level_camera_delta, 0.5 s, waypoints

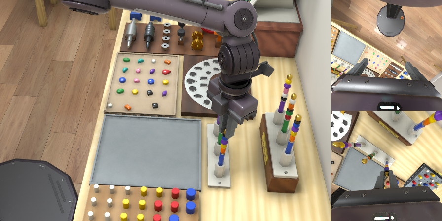R 156 755 728, 0 100 -1, 59 0 -81, 12. L -278 509 1105, 0 100 0, -42 0 91, 110. Base. Camera 922, 1 69 72, 100 -2 0

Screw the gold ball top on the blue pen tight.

R500500500500556500495 L500500500 B500500500
